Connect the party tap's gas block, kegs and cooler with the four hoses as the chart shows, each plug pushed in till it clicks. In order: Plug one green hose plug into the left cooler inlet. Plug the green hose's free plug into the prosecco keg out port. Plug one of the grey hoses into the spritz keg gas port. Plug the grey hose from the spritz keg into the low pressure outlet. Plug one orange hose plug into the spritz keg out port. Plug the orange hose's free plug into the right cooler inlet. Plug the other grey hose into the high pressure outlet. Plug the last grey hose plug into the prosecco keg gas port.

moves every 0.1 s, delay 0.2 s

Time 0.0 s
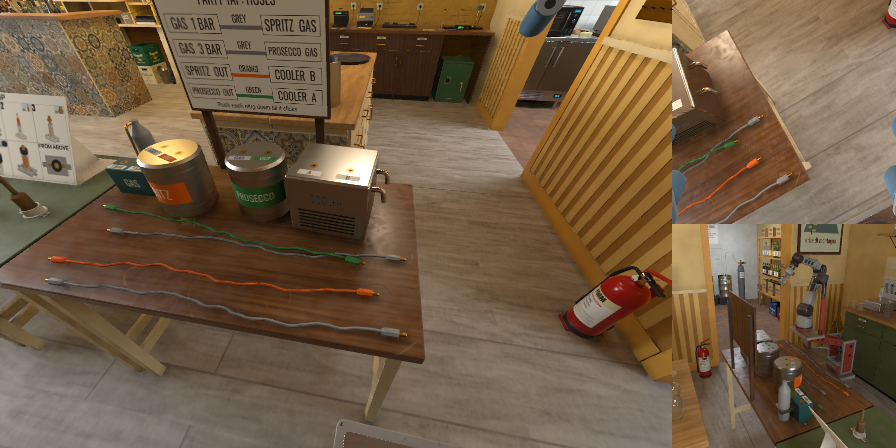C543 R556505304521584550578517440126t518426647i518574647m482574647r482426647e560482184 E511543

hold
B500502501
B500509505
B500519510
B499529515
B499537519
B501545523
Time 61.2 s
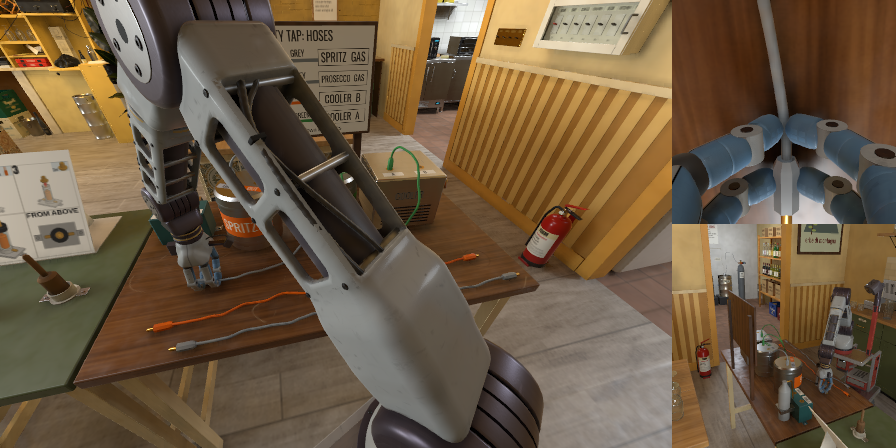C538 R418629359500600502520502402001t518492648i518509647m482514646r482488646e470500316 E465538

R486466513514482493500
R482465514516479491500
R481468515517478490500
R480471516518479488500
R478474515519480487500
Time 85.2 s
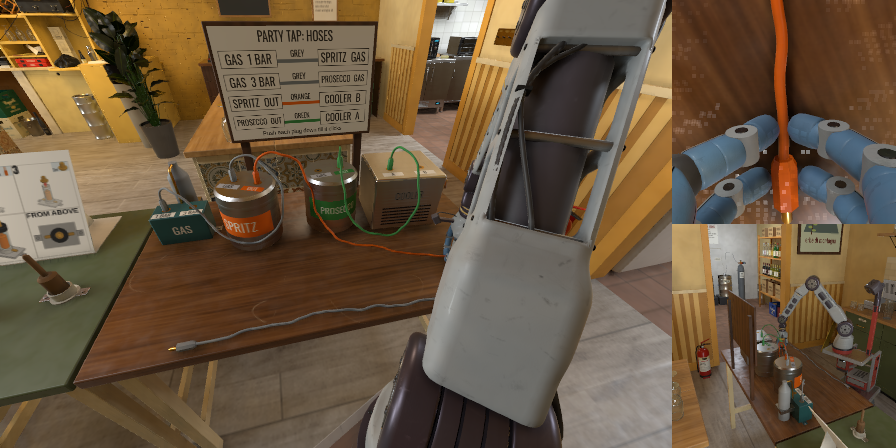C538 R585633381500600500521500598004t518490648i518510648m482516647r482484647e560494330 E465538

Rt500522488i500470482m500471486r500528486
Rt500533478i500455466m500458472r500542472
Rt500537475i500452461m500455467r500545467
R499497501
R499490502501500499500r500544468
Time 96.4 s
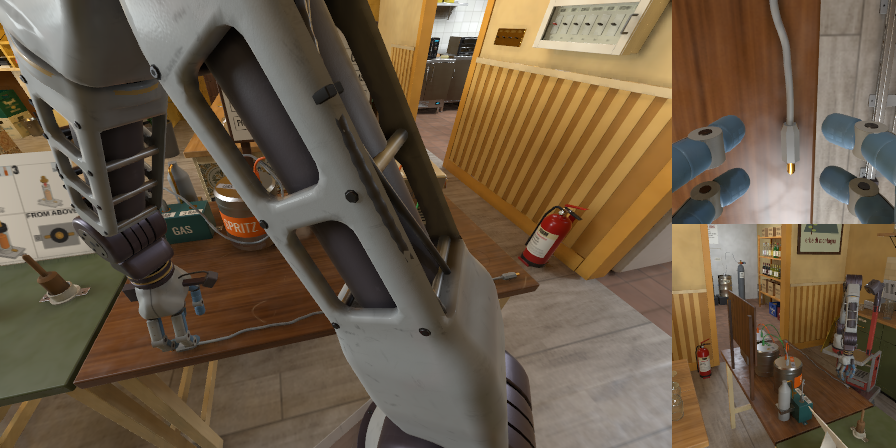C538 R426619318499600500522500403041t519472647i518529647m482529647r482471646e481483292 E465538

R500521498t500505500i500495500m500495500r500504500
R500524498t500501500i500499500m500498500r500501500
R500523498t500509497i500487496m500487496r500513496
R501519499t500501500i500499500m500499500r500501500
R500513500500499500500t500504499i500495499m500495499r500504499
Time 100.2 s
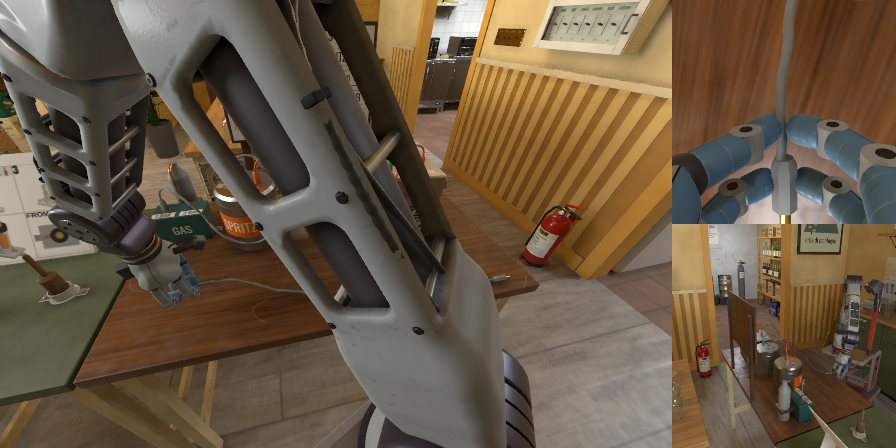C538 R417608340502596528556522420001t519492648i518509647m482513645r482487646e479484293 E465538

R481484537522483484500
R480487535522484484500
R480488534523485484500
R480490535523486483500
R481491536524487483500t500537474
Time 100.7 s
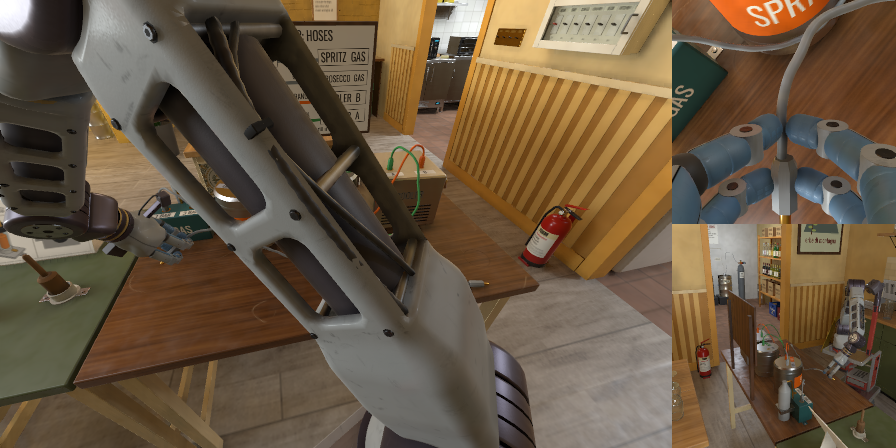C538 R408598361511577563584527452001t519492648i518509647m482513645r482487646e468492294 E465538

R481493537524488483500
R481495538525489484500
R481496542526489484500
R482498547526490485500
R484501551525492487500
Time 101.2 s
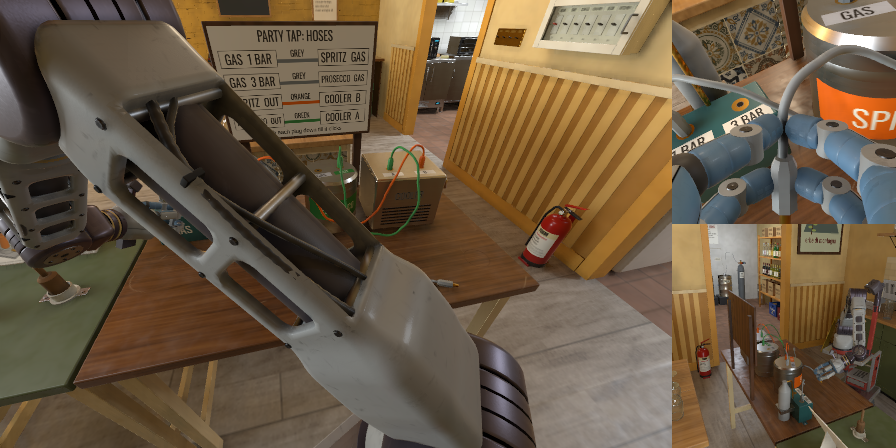C538 R398592381512540591597513481001t519492648i518509647m482513645r482487646e454506300 E465538

R487504553524494489500
R492507548519497493500
R497509539512499497500
R499508526506500500500
R500506516503501501500
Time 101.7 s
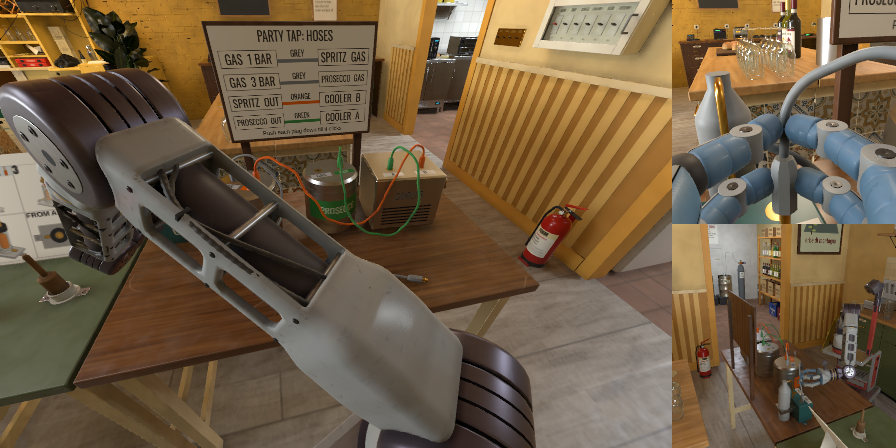C538 R391592407507501600600499493001t519492648i518509647m482513645r482487646e446526314 E465538

R501503507
R501502503
hold
hold
hold
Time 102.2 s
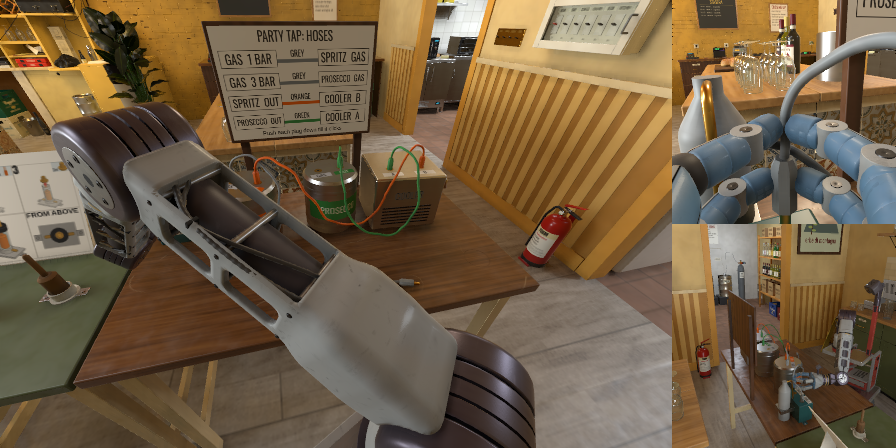C538 R391594413508497600600500492001t519492648i518509647m482513645r482487646e445530317 E465538

hold
hold
R500501499
R499503498501500499500
R498506496502500499500
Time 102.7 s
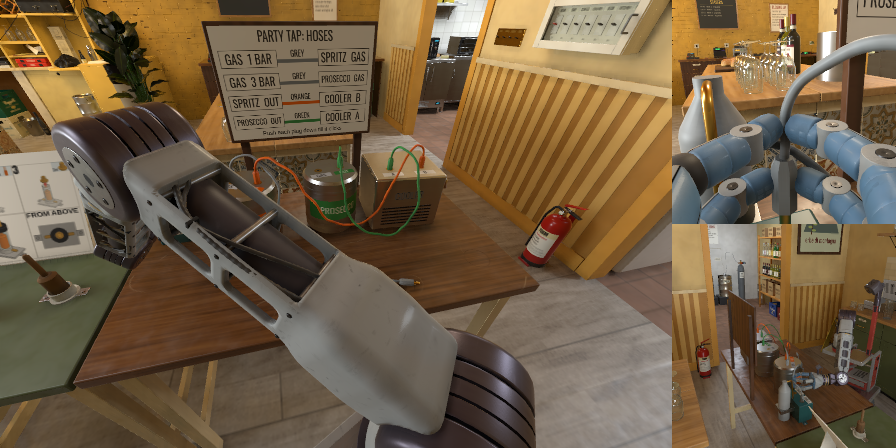C538 R391594413508497600600500492001t519492648i518509647m482513645r482487646e445530317 E465538

R498509495503500499500
R498510496503500499500
R499511498
R499511499
R500512499
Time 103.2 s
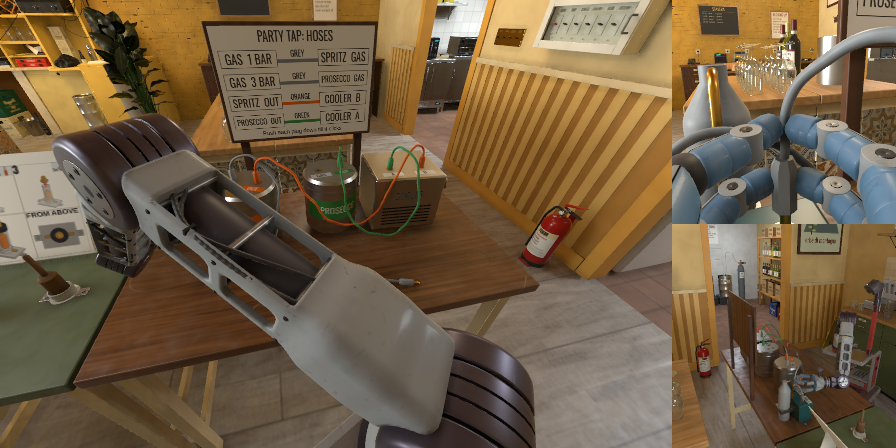C538 R390598411508493599600499492001t519492648i518509647m482513645r482487646e443535317 E465538

R500512499
R500514500
R500514500
R500517500
R500518499
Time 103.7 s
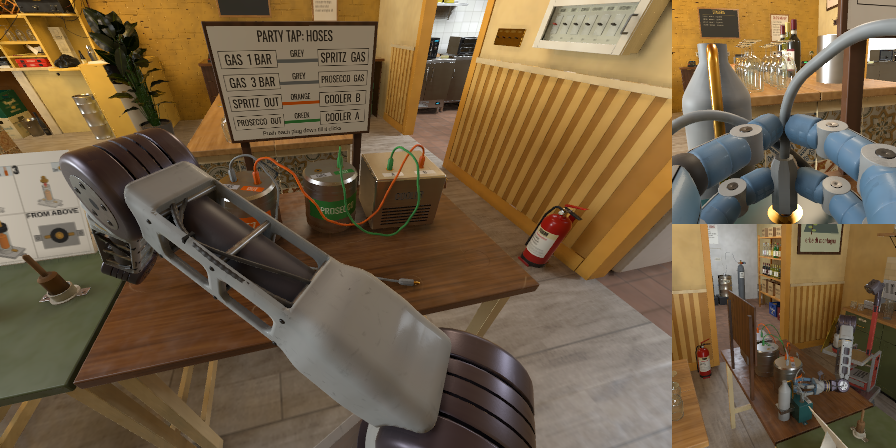C538 R390602411508492599600499492001t519492648i518509647m482513646r482487646e441538318 E465538

R501515499
hold
hold
R500509500
R500504500
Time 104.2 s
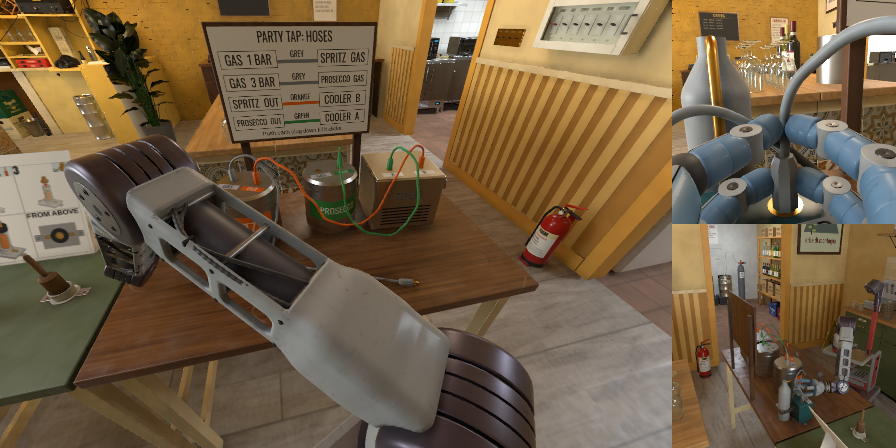C538 R390603411508491599600500492001t519492648i518509647m482513646r482487646e441540318 E465538

R500503499
hold
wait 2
R500502499t500532478i500458468m500460473r500540472
R500501499t500512491i500480487m500480489r500520489
Rt500487498i500510498m500507499r500493499
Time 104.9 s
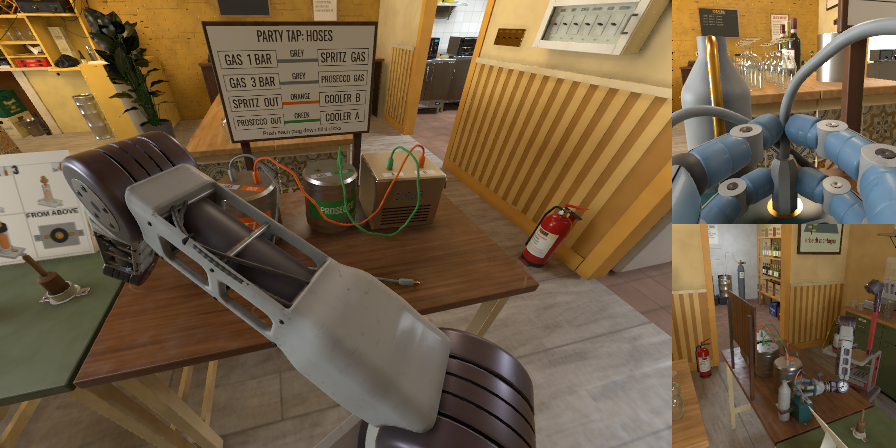C538 R390602411508492599600499492001t519492648i518509647m482513646r482487646e442538318 E465538

R500501499t500478499i500522500m500518501r500482501
R500500495t500475500i500526501m500521501r500480501
R499499488499498498500i500519501m500516501
R499499478498497496500t500495500i500507500m500506500r500494500
R501499468497496495500t500502500r500499500
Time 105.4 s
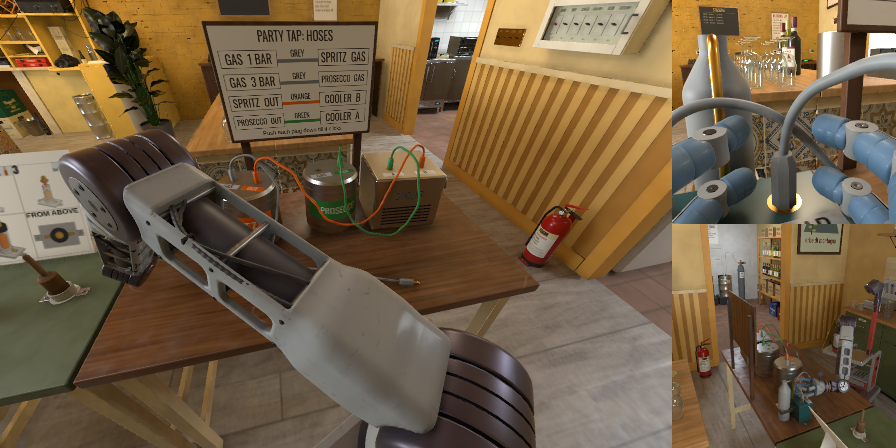C538 R390603408506494600600497494050t519466646i518532646m482532646r482468647e442537316 E465538

R507498456495495495500i500498501m500499501r500502500
R516498448492496497500
R531498449487501505500
R545499456484507514500m500499500
R556499468483514522500
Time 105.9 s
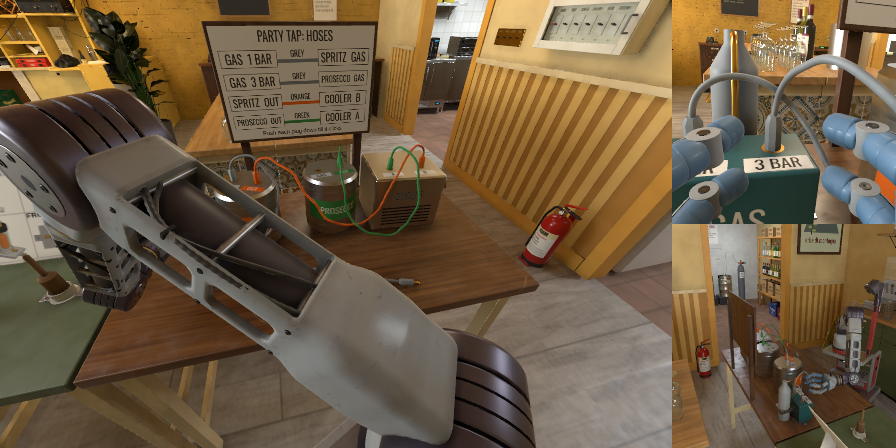C538 R396602386500505600600494500046t519469646i518531647m482532647r482469647e445520304 E465538

R561501478484520526500
R561501487486524528500
R558501492488526528500
R555501494490528529500
R552502494492529528500
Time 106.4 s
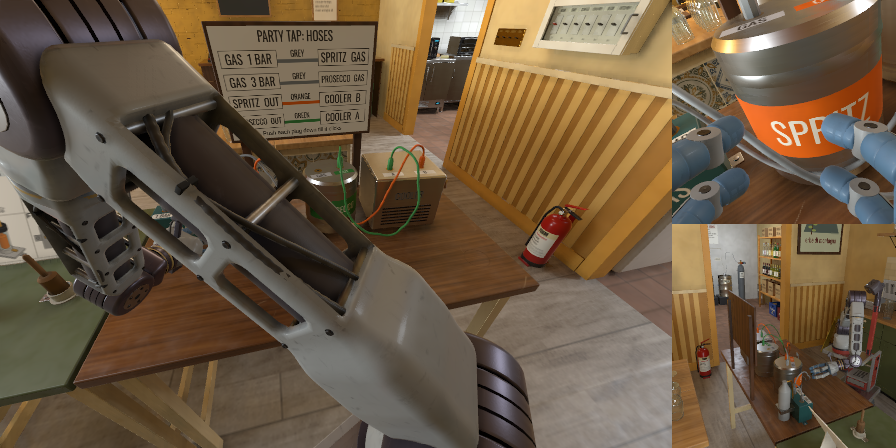C538 R427603375522535591587534465046t519469646i518531647m482531647r482469647e459501299 E465538

R548503494493530528500
R546503494494530527500
R544502494496531526500
R541502493498532525500
R539503493499532524500
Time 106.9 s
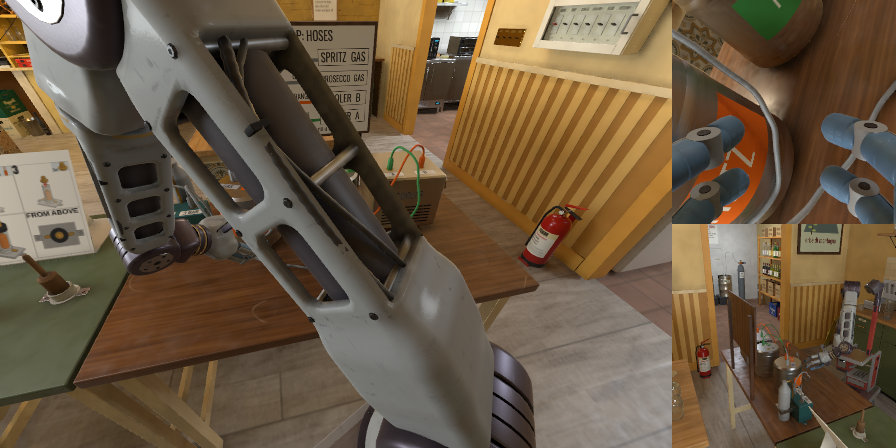C538 R455605370542562566526561425046t519469646i518531647m482531647r482469647e474489301 E465538

R538503493499533523500
R537503493500533522500
R535502493501534521500
R534502493501534520500
R533502493501535519500
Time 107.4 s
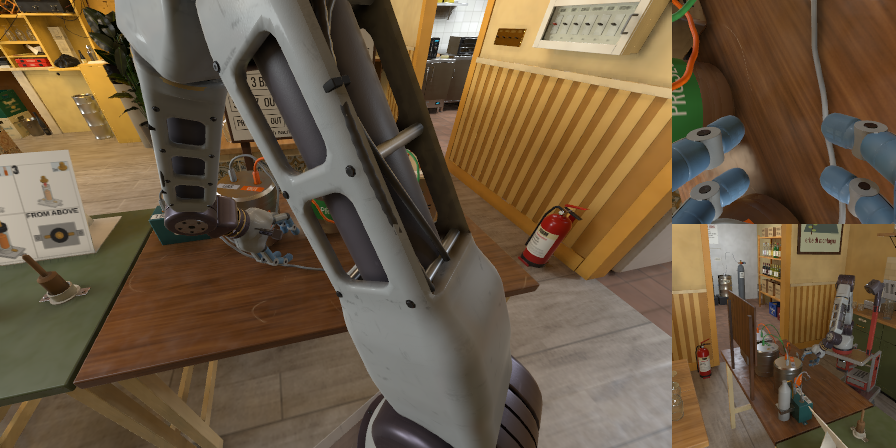C538 R473607366545579543462560429046t519469646i518531647m482531647r482469647e489482302 E465538

R532502494502535518500
R531502495503535517500
R531501495503536516500
R530501495503537515500
R530501496504537514500
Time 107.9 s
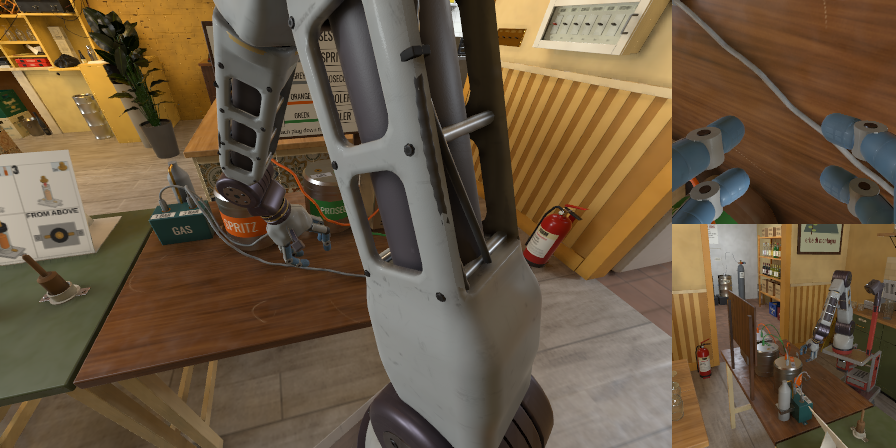C538 R491608361535592518410538480046t519469646i518531647m482531647r482469647e503478302 E465538

R530501496504536513500
R531501497504537512500
R531501498504537512500
R531500499504537511500
R532500498504538510500
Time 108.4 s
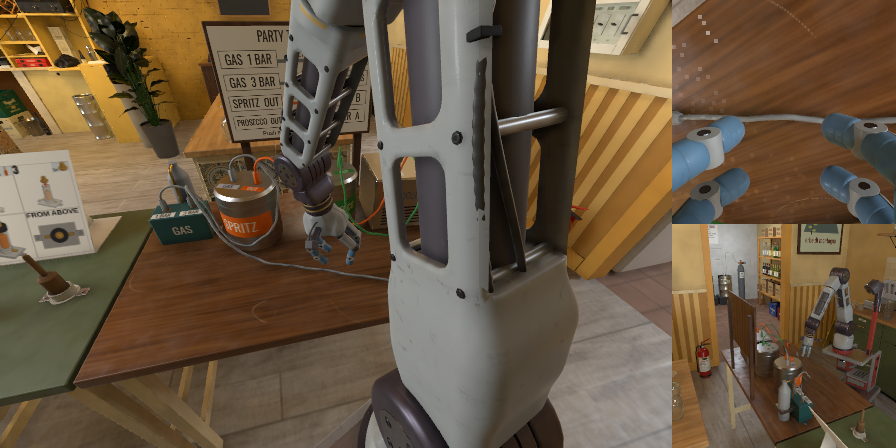C538 R506609359520598506412515546046t519469646i518531647m482531647r482469647e515475301 E465538

R534501499504538509500
R535501500504538509500
R537503500504538508500
R538504500504538508500
R538505500503536507500
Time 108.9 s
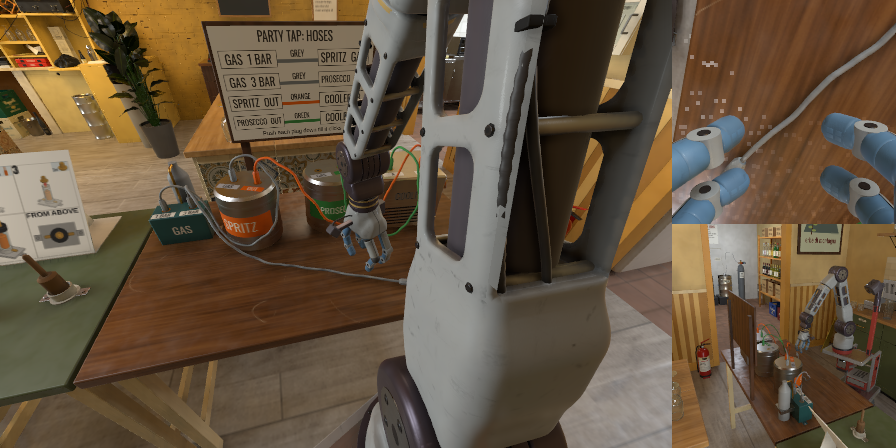C538 R522610359508600503455501589046t519469646i518531647m482531647r482469647e525473299 E465538

R537507499502534505500
R532512499500527503500
R526515499498519502500
R516515501497510501500
R507512500497503500500
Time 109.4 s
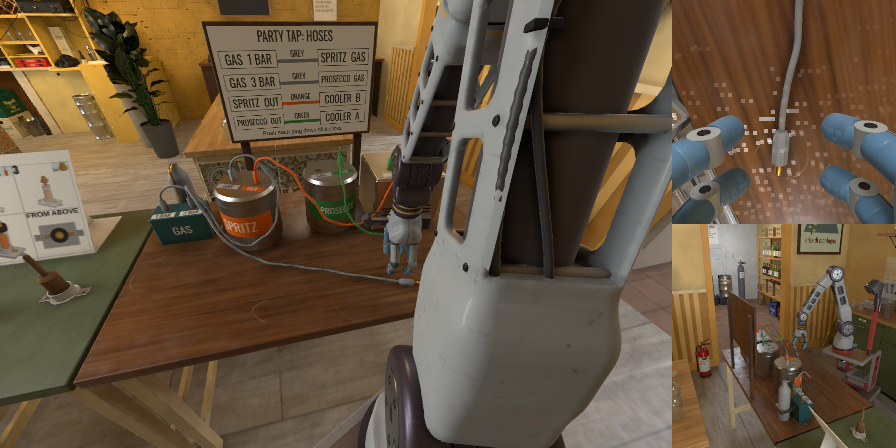C538 R539615358501600503508497600046t519469646i518531647m482531647r482469647e533475303 E465538

R501507500498500500500
hold
R500500500
hold
Ri500498500m500498500r500502500
R500502500t500504501i500494500m500495500r500505500
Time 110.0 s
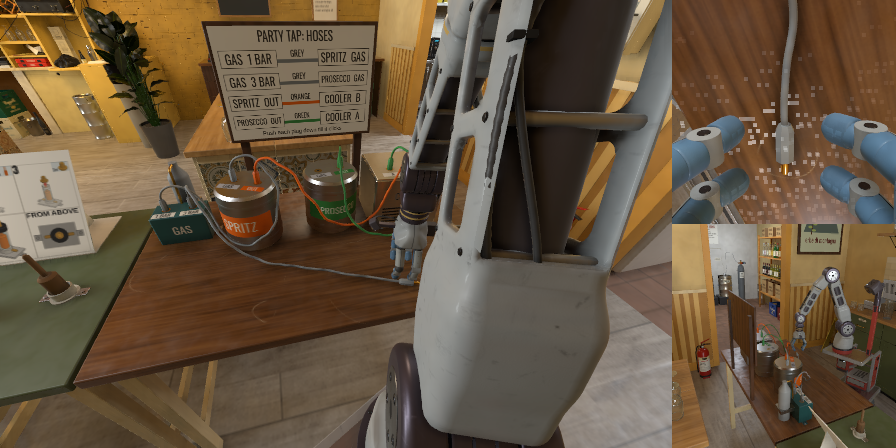C538 R541618359500600500511500599045t519469646i518531647m482531647r482469647e534476307 E465538

R500505500m500495500
R500511500500501500500t500504500i500494500m500495500r500505500
R500516500t500506500i500495500m500495500r500505500
R501521500500501500500t500505499i500494499m500494499r500506499
R501522500500501500500t500516495i500478492m500478492r500521493
R500521500500501500500t500501500i500499500m500499500r500501500
